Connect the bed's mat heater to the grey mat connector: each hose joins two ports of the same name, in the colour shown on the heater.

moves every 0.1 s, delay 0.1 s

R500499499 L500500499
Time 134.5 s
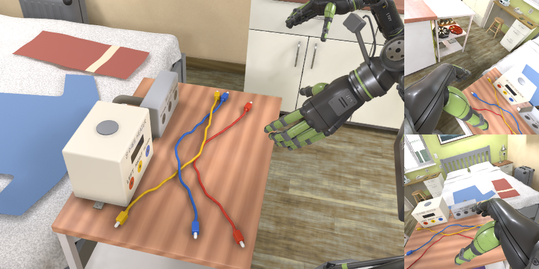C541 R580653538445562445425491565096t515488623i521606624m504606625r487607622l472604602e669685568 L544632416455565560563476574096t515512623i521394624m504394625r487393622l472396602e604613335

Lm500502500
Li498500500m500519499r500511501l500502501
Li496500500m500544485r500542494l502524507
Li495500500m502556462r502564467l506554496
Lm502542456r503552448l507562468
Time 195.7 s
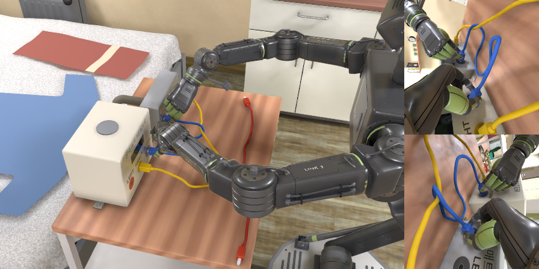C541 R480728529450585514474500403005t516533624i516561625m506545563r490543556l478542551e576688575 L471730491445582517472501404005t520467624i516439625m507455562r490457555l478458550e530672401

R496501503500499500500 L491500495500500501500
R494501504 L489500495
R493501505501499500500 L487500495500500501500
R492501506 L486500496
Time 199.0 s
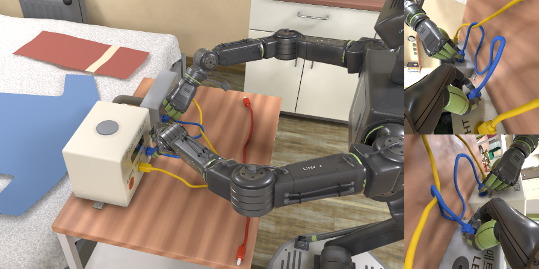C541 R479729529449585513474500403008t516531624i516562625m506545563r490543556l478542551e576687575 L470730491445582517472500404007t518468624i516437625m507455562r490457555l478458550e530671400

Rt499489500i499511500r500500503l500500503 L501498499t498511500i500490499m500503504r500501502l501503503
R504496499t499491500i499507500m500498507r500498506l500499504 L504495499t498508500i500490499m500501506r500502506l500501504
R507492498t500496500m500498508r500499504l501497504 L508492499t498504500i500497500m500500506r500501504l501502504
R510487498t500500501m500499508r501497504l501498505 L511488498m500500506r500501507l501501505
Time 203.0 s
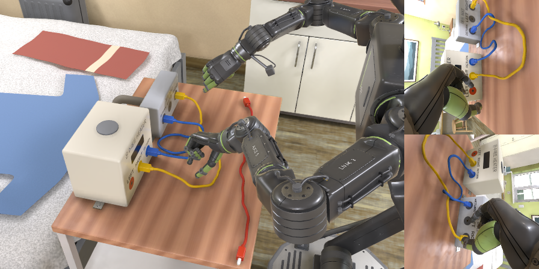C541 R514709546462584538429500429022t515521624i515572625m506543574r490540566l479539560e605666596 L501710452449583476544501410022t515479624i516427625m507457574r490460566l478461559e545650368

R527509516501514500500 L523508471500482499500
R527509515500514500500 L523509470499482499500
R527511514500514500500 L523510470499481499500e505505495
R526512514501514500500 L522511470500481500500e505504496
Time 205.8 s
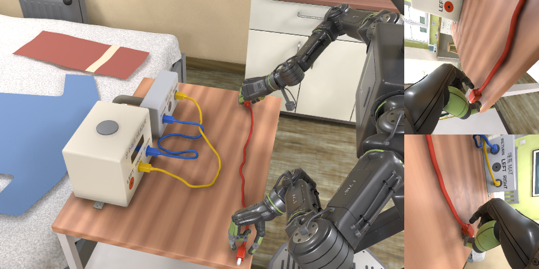C541 R546740565489583554402500480016t515526624i515569625m506543574r490540566l479539560e625676598 L530740412484583447596500471016t515475624i516431625m507457574r490460566l478461559e555666361

R501499500 Lt500497500i500504500
Rt500504500i500496500 Lt500497500i500504500
Rt500504500i500496500 Lt500497500i500505500
Lt500497500i500505500
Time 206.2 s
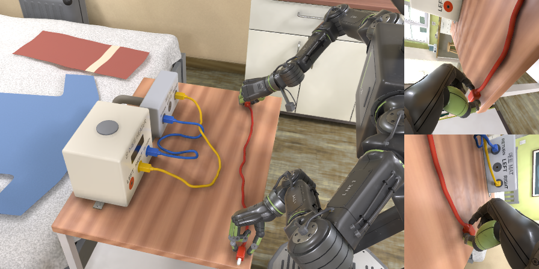C541 R546740565488583554402500480010t515530624i515565625m506543574r490540566l479539560e625676598 L530741412484583447596500471011t515472624i515435625m507457574r490460566l478461559e555666361

Rt500499500i501496500 Lt500497500i500505500
Rt500508498i501492498m500500499r500500499l500500499 Lt499500500i500502500
Rt502517494i503484494m500500497r500500497l500500497 Lt501491498i502510497m500500499r500500499l501500499
Rt503525491i504478491 Lt502482494i504518493m500500497r500500497l501500497
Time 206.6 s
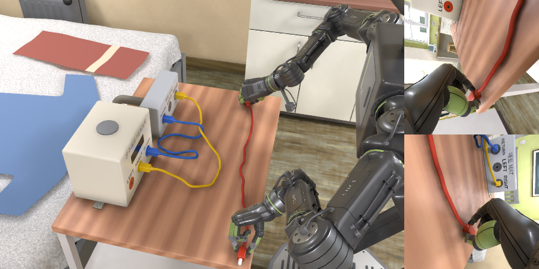C541 R546740565489583554402500480006t515531624i515562625m506543574r490540566l479539559e625676598 L530740412484583447596500471008t515471624i515439626m507457574r490460566l478461559e555666361

R501496500m500500497r500500497 L501496499t502475491i504523490
R501491500t502524491i503478491m500500497r500500497l501501497 L501492500m500500497r500500497
R501485500m500500497 L501486500t503476492i503524490m500500497r500500497l501499497
R501482500m500500497r500500497 L501482500t503476491i504523490m500500497
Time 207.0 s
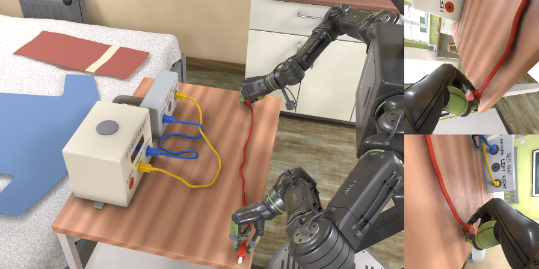C541 R546738565489583554402500480005t515533624i516562625m507543570r490540562l479540556e625676598 L530738412484583447596500470005t515469624i516440625m507457571r490460562l479461556e555666360

R501479500t503523491m500500497r500500497l500500498 L501479500m500500497r500500497
R501479499 L501479500m500500497r500499497l500500498
R501483500m500500497r500501497l500500498 L501483499t505477492i499524489m500500497l500500498
R501488500 L501489499
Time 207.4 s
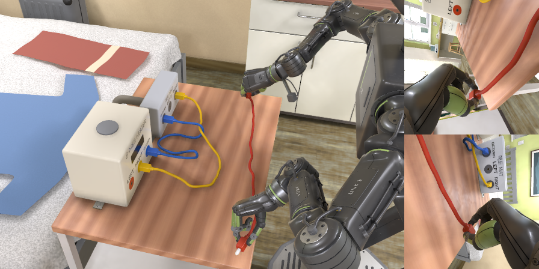C541 R547729565488583554402500480005t516533624i515562625m507543566r490540558l479540553e626672600 L530729412484583447596500471004t513467623i521440626m507457566r490459559l479460553e557662358

L501494500t508478492m500500497r500499498l500499499
R500497500m500501498r500501499l500501499 Lt506476491i505523490m500499498l500499499
hold
Lt502476491m500499499r499499499l500499499
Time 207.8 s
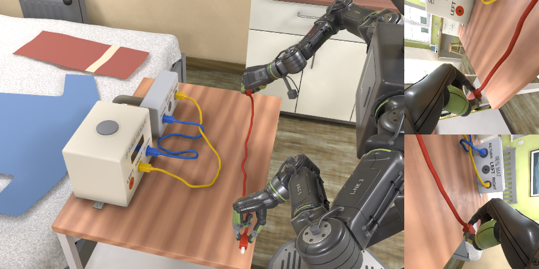C541 R546728565489583554402500480005t516533624i515562625m507544563r490542557l478541552e626671600 L530728412484583447596500471006t518469624i515441625m507456564r490458557l479459552e557661358

Rm500501499r499501499l500501499
hold
hold
hold
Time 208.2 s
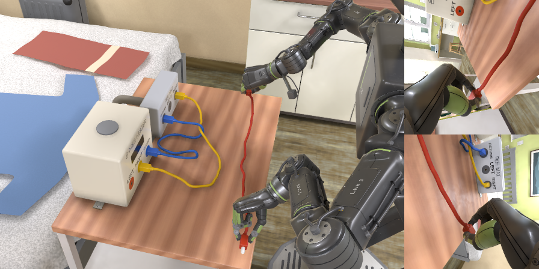C541 R546728565489583554402500480005t516533624i515562625m507545562r490542556l478542551e626671600 L530728412484583447596500471006t518469624i516441625m507455563r490458556l478458551e557662358

Lt500476491r500499499
hold
hold
hold
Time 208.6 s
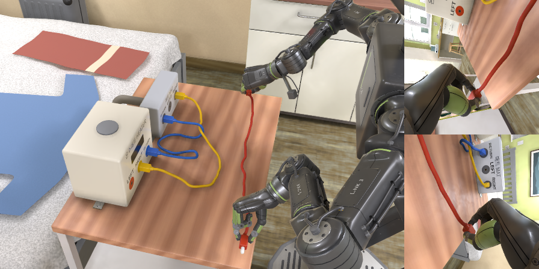C541 R546728565489583554402500480005t516533624i515562625m507545562r490542556l478542551e626671600 L530728412484583447596500471006t517469624i516440625m507455563r490457556l478458551e557662358

hold
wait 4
R498495498500497500500 L495498503500505500500
R493491496500493500500 L489498508500510500500
R489488495500490500500 L485497511500513501500
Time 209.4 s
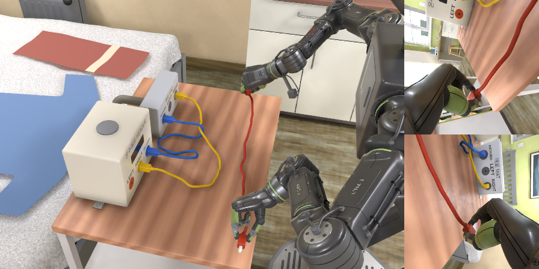C541 R545727564487583554403500477005t516533624i515562625m507545562r490542556l478542551e626671600 L528728413481583448594500466006t517469624i516440625m507455563r490457556l478458551e557661357

R486487494500489500500 L483497514500516501500e501493498
R484487492500487500500 L481497515500518500500e501490498
R483488491499486500500 L480498515501518500500
R482489491499486501500 L480498515501518500500
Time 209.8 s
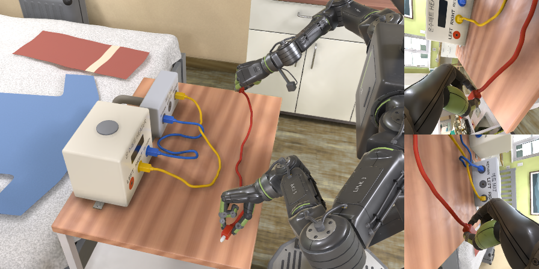C541 R538722561478583551409500460005t515533624i515562625m507545562r490542556l478542551e624669600 L520727420469583453583500444006t515469624i516440625m507455563r490457556l478458551e557658357

R481490490500487501500 L481498516500518501500
R480492489500487500500 L481498516500518501500
R480493490500486500500 L480499516501518500500
R480494490500486500500 L480499515501518500500
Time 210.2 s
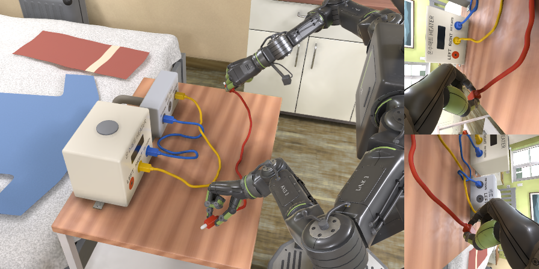C541 R529718557468583545419500442005t515533624i515562625m507545562r490542556l478542551e620667600 L511727427457583463565500424006t514469624i516440625m507455563r490457556l478458551e558656356

R480496490500486500500 L480498515500518500500
R480497490499486500500 L481499515500518500500
R480498490499486501500e485494497 L480499516501518501500
R479499491500486501500 L480499515501518501500
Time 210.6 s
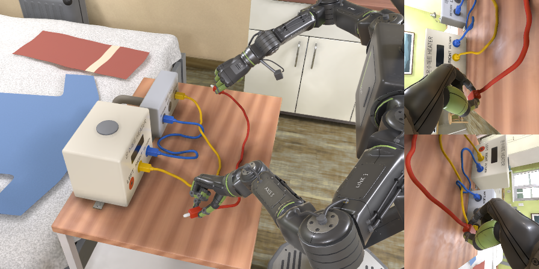C541 R519717552459584537433500426005t515533624i515562625m507545562r490542556l478542551e615666599 L501728434450583476542500409006t514469624i516440625m507455563r490457556l478458551e556654357

R479500491500486500500 L480499515500518500500e486487511
R480502491500487500500 L480499516500518500500
R480503491500487500500 L480498516500518500500
R479504492500486500500 L480499516501518500500
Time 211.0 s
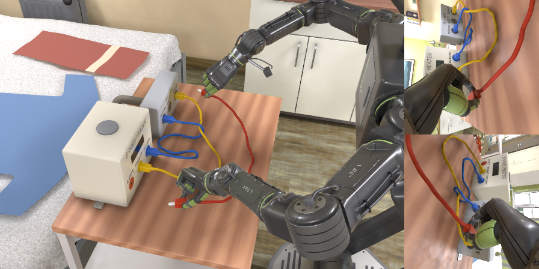C541 R510718548452583528449500414005t515533624i515562625m507545562r490542556l478542551e607664597 L492728442445583491516500401006t514469624i516440625m507455563r490457556l478458551e551650362

R480504493500486501500 L480499515501517501500
R486505495500490501500 L484499511500513501500t505476491
R491504496500493500500 L489498507500509500500
R494503497500494500500 L492497506501507501500
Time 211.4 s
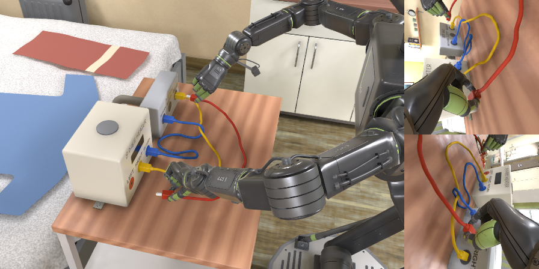C541 R501721545448583520464500407005t515533624i515562625m507545562r490542556l478542551e599664593 L484728448444583503494500400006t515469624i516440625m507455563r490457556l478458551e542639373

R494503497500494500500 L492497507501507501500e493499512
R493504497500494500500 L492499506500508500500e494505509
R490505497500493500500 L488501507499511499500e491509513
R488508498500492500500 L483502509499514500500
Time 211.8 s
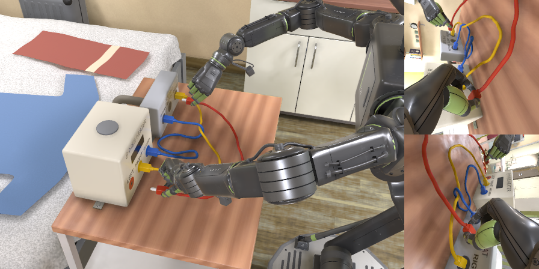C541 R498723544446583515473500404005t515533624i515562625m507545562r490542556l478542551e596666591 L480728451444582511482501402006t515469624i516440625m507455563r490457556l478458551e539637379

R489510498500493500500 L483501510499512500500
R491511499500496500500 L484500510500508500500e491512516
R493509500500498501500 L486500508500504500500e493514512
R496508500 L488501505e495514509
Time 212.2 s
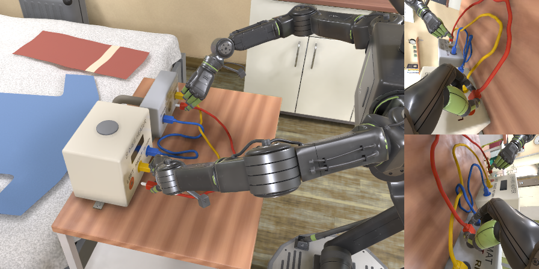C541 R492727543446583510481499402005t515533624i515562625m507545562r490542556l478542551e591671587 L472729456447583518467500405006t516469624i516440625m507455563r490457556l478458551e535641386

R498503500 L493500503e497509506
L498500501e498505504
Le499503502
hold
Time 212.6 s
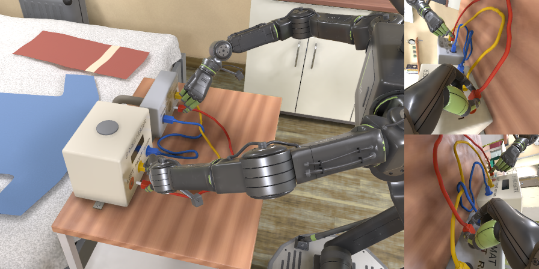C541 R491729543445583510482499402005t515533624i515562625m507545562r490542556l478542551e590672585 L469730457447583519467500406006t516469624i516440625m507455563r490457556l478458551e534645388

L502498500
hold
hold
R497499501500502499500 L497500500500499499500
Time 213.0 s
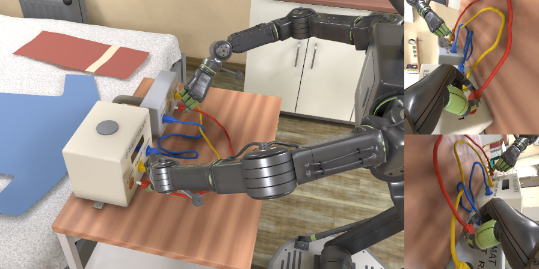C541 R491729544445583510482500402005t516533624i515562625m507545562r490542556l478542551e590672585 L469730457447583518467500406006t516469624i516440625m507455563r490457556l478458551e534645388

R494499502500504498500 L493501500499498497500
R494499502500503499500 L494501501499498497500
R495499501 L496500502
R496498501 L497499501e498508503
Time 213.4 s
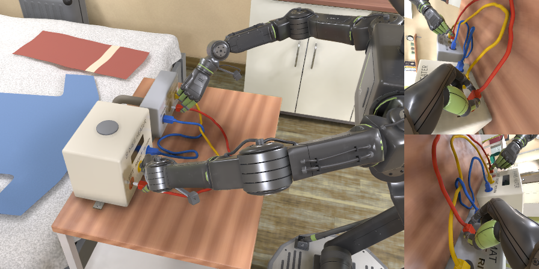C541 R489729545447584512478500402005t516533624i516562625m507545562r490542556l478542551e588672584 L466731457449585516469500405006t516469624i516440625m507455563r490457556l478458551e533645391

R497498501 L497498501e500509500
R497499501 L496498500
R496499500 L496498501
R498499500500501500500 L498498502500499499500
